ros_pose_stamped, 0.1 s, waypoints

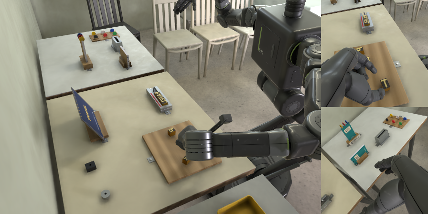R 366 -381 290, 40 63 -66, 68 -69 -25, 96, tips 15 -12 123, 21 106 124, 4 106 125, -13 107 122, -28 104 102. L 456 338 75, -45 -19 -87, -40 92 0, 21, tips 15 -21 125, 15 -72 126, 7 -43 74, -10 -40 66, -21 -39 59. Base. Camera 665 871 694, -11 -77 -63, -99 14 0
right_pose: {position: {x: 0.3657, y: -0.3808, z: 0.2901}, orientation: {x: -0.861, y: -0.298, z: -0.324, w: 0.257}}
right_gripper: {position: 0.0960}
right_thumb: {thumb_x: 0.0150, thumb_y: -0.0120, thumb_z: 0.1231}
right_index: {index_x: 0.0211, index_y: 0.1056, index_z: 0.1242}
right_middle: {middle_x: 0.0040, middle_y: 0.1063, middle_z: 0.1253}
right_ring: {ring_x: -0.0125, ring_y: 0.1067, ring_z: 0.1216}
right_little: {little_x: -0.0282, little_y: 0.1044, little_z: 0.1022}
left_pose: {position: {x: 0.4558, y: 0.3382, z: 0.0747}, orientation: {x: 0.197, y: -0.947, z: 0.050, w: 0.248}}
left_gripper: {position: 0.0213}
left_thumb: {thumb_x: 0.0147, thumb_y: -0.0214, thumb_z: 0.1247}
left_index: {index_x: 0.0155, index_y: -0.0721, index_z: 0.1257}
left_middle: {middle_x: 0.0067, middle_y: -0.0433, middle_z: 0.0743}
left_ring: {ring_x: -0.0098, ring_y: -0.0399, ring_z: 0.0659}
left_little: {little_x: -0.0210, little_y: -0.0387, little_z: 0.0592}
base: {forward: 0.0000, left: 0.0000, turn_left: 0.000}

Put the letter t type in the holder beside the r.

right_pose: {position: {x: 0.3653, y: -0.3804, z: 0.2904}, orientation: {x: -0.861, y: -0.298, z: -0.324, w: 0.256}}
left_pose: {position: {x: 0.4426, y: 0.3335, z: 0.0517}, orientation: {x: 0.201, y: -0.947, z: 0.050, w: 0.246}}
left_gripper: {position: 0.0216}
left_thumb: {thumb_x: 0.0146, thumb_y: -0.0215, thumb_z: 0.1248}
left_middle: {middle_x: 0.0066, middle_y: -0.0433, middle_z: 0.0745}
left_ring: {ring_x: -0.0098, ring_y: -0.0399, ring_z: 0.0657}
left_little: {little_x: -0.0212, little_y: -0.0389, little_z: 0.0588}
base: {forward: -0.0001, left: 0.0005, turn_left: 0.000}
